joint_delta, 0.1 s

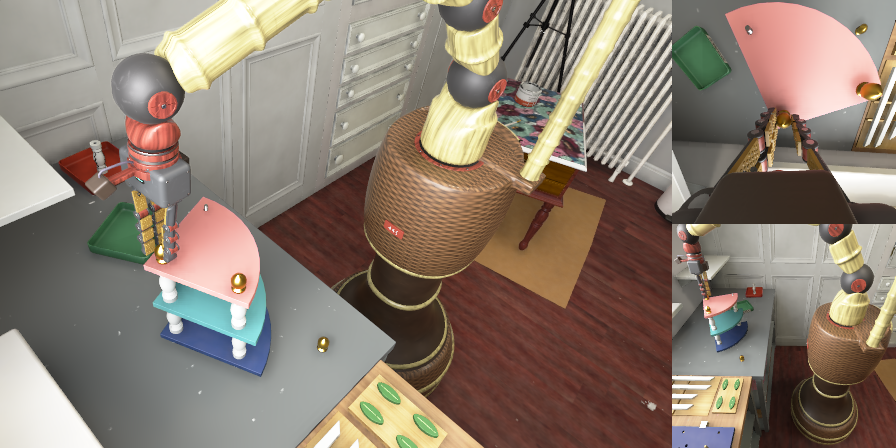R joints 9 33 20 62 -1 61 165, 762 -120 1043, 6 -3 -100, -11 99 -3, 23. Torso joints 248. Base. Camera 997 371 1628, -59 -41 -70, -67 73 14

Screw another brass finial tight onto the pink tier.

R500501500500501501499511 B500500500
